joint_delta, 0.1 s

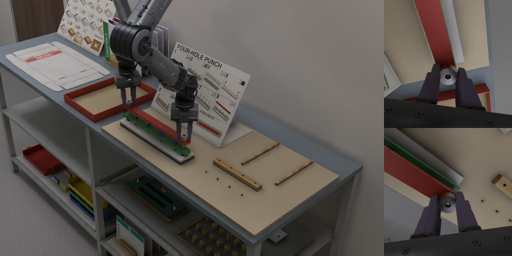R joints -58 11 -8 112 3 -53 145, 34 -239 126, 0 0 -100, 73 -69 0, 27. L joints 29 25 -120 105 -35 -65 -144, 29 91 127, 0 0 -100, -91 41 0, 27. Torso joints 736. Base. Camera -1023 -1421 1145, 58 62 -53, 74 -67 2

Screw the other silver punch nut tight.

R492385574501495501634473 L560444429496451529380473 B500500500
